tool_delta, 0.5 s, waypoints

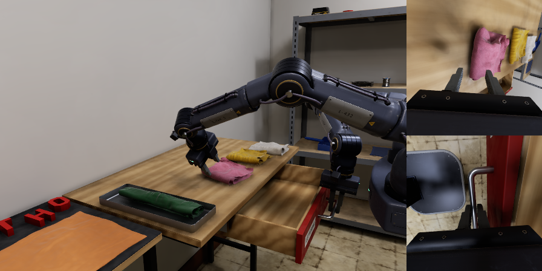R 424 488 923, -8 100 5, -85 -9 51, 12. L 19 343 974, 31 78 54, 53 -62 58, 47. Base. Camera 1219, -1 24 97, 100 3 0

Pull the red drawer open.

R499481500506499499488 L500500500 B500500500
